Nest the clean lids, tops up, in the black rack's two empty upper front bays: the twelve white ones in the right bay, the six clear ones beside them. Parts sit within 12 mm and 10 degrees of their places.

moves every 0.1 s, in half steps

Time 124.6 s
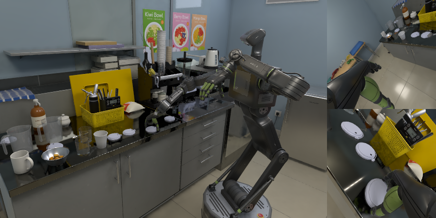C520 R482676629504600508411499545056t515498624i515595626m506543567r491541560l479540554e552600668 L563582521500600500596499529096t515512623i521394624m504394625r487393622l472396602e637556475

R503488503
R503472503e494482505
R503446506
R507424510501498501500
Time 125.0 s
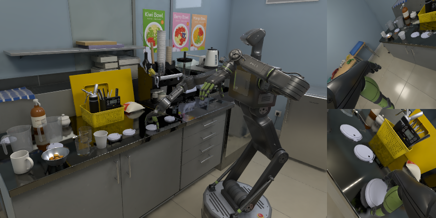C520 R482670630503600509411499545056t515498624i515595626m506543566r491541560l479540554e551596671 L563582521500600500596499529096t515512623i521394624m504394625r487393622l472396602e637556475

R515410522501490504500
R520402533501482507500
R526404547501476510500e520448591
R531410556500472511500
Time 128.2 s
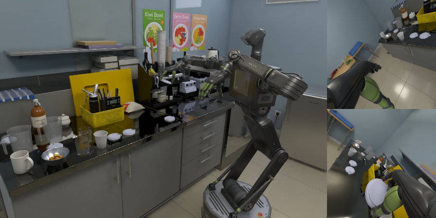C520 R508597682466594498412467467057t514498624i516595626m506544566r490542559l478541553e608570738 L563582525501600501596499528096t515512623i521394624m504394625r487393622l472396602e636556480

B481463480
B478456476
Rt502506501 B475450472
B472446469
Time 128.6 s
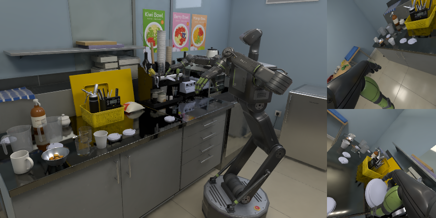C520 R518597714465594500409467474057t515498625i516595626m506544566r490542559l478541553e622570761 L561582553500600500598500521096t515512623i521394624m504394625r487393622l472396602e631556501

B470443468
B470442468
B470443468
B471445469
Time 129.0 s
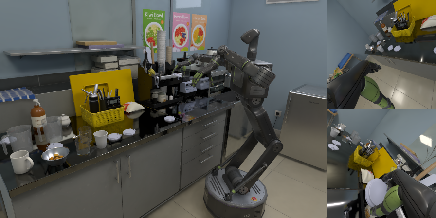C520 R535597754465594503407467483057t516498625i516595626m506544566r490542559l478541553e642570791 L563582590501600500599499511096t515512623i521394624m504394625r487393622l472396602e627556531

B473448471
B476453474
B480459477
B484467481
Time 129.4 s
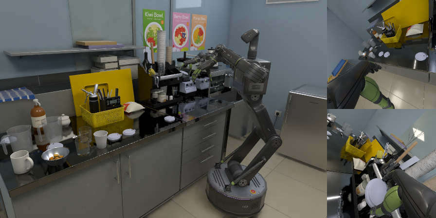C520 R552597786466594506406466490057t516498625i516595626m506544566r490542559l478541553e662570813 L566582620500600500600500503096t515512623i521394624m504394625r487393622l472396602e626556556

B488476486
B493486492
B497495497
hold
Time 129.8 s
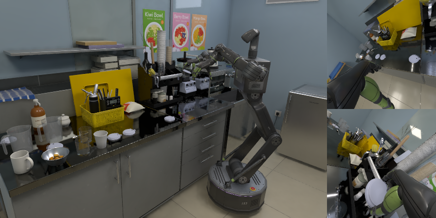C520 R559597796466594507406466493057t516498625i516595626m506544566r490542559l478541553e669570821 L568581630500600500600500500096t515512623i521394624m504394625r487393622l472396602e626557564

Rt499506500
hold
hold
hold
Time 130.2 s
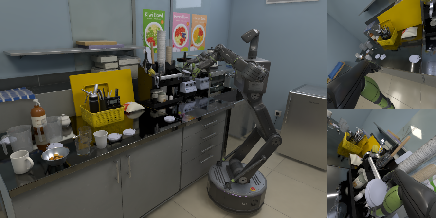C520 R558597795466594507406467493057t515498624i516595626m506544566r490542559l478541553e669570821 L568582629501600500600499500096t515512623i521394624m504394625r487393622l472396602e625556564

hold
hold
hold
R500496497
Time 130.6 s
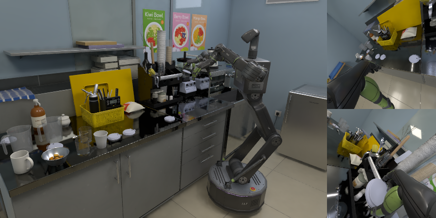C520 R559597796466594507406467493057t515498624i516595626m506544566r490542559l478541553e669570821 L568582630500600500600500500096t515512623i521394624m504394625r487393622l472396602e625556564

R491496508500500497500
R480494522500502494500
R459492541500502489500
R442490561503504483500
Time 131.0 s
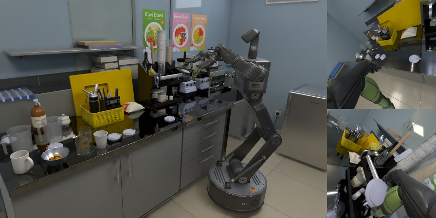C520 R554597801471595508404471494057t515498624i516595626m506544566r490542559l478541553e663570821 L568582630500600500600500500096t515512623i521394624m504394625r487393622l472396602e625556564

R432488570503504480500
R430486572503504480500
R432486570502504482500t501506501i499494500
R437488565503504483500
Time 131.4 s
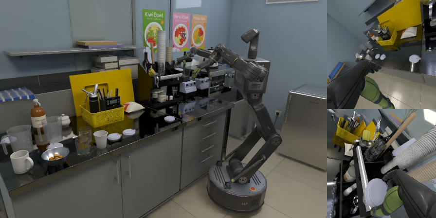C520 R538595817486599509401486496057t515498624i515595626m506544566r490542559l478541553e643569817 L568582630501600500600499500096t515512623i521394624m504394625r487393622l472396602e625556564

R453490547505504487500
R472492529503502492500
R488494514
hold
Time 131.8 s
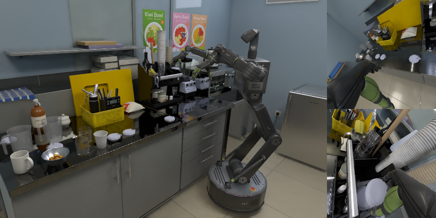C520 R531594824494599511400494497057t516497624i514594625m506544566r490542559l478541553e631568813 L568582630501600500600499500096t515512623i521394624m504394625r487393622l472396602e625556564

hold
hold
R503504500501502501500
R501512501
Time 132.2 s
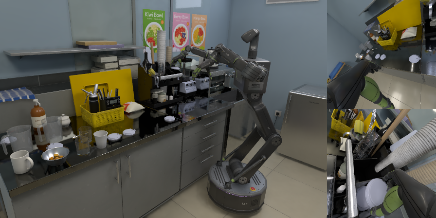C520 R531594824493599511400493498057t516497624i514594625m506544566r490542559l478541553e631568813 L568582630500600500600500500096t515512623i521394624m504394625r487393622l472396602e625556564

R501524501
R501532499
R501540499t499506501i501494501e507506502
R501546499
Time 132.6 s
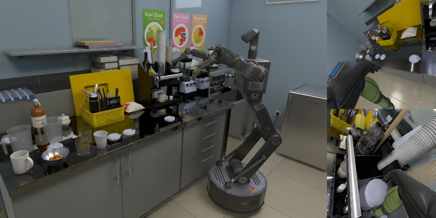C520 R531602825493599511400493498057t515497624i515594625m506544566r490542559l478541553e632570814 L568582630501600500600499500096t515512623i521394624m504394625r487393622l472396602e625556564

R501556499499500499500
R500566500497500497500
R500552500
R501534499
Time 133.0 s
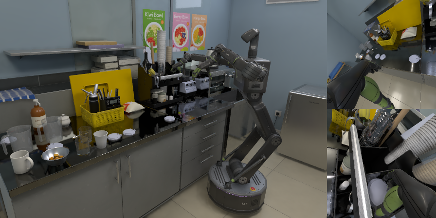C520 R531615825494599510400494498057t515497624i515595626m506544566r490542559l478541553e633573814 L568582630501600500600499500096t515512623i521394624m504394625r487393622l472396602e625556564

R503514497
hold
hold
hold
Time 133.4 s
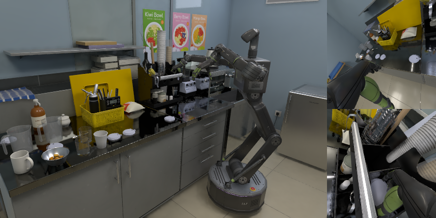C520 R531617825494599510400494498057t515497624i515595626m506544566r490542559l478541553e633574814 L568582630501600500600499500096t515512623i521394624m504394625r487393622l472396602e625556564

hold
hold
Rt500503500i500497500
Rt500501500i500500501
